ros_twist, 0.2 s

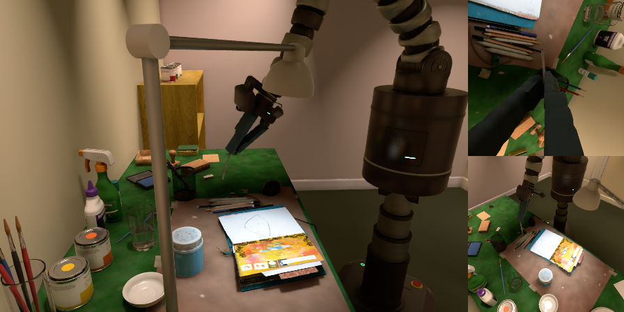R 507 -438 189, 46 -36 -82, 82 -18 54, 4. Camera 1293 143 523, -76 -55 -34, -59 81 0

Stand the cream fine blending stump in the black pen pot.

twist: {linear: {x: 0.036, y: -0.144, z: 0.061}, angular: {x: -0.26, y: 0.39, z: 0.57}}
gripper: {position: 0.000}
